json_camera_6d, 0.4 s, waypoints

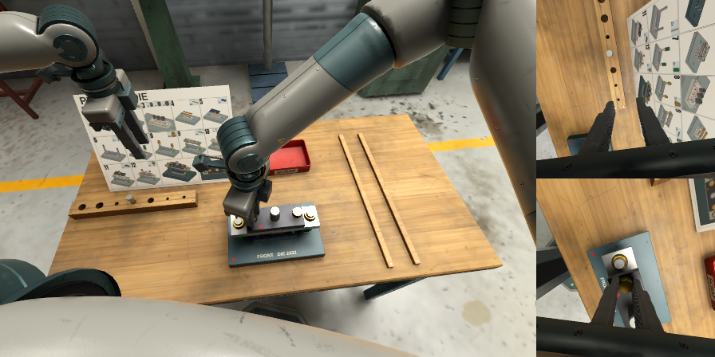R -39 93 595, 0 56 83, 33 -78 53, 23. L -310 -77 596, 0 56 83, -11 -83 55, 38. Base. Head 12 56. Camera 689, 0 -56 -83
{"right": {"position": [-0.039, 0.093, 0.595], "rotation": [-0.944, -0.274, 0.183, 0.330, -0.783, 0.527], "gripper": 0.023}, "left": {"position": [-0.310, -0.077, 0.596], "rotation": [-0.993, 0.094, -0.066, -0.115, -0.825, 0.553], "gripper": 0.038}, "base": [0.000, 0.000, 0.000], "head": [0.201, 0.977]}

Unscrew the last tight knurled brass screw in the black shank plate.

{"right": {"position": [-0.039, 0.092, 0.595], "rotation": [-0.996, -0.076, 0.051, 0.092, -0.826, 0.556], "gripper": 0.000}, "left": {"position": [-0.310, -0.078, 0.596], "rotation": [-0.993, 0.094, -0.067, -0.115, -0.825, 0.553], "gripper": 0.038}, "base": [0.000, 0.000, 0.000], "head": [0.201, 0.977]}
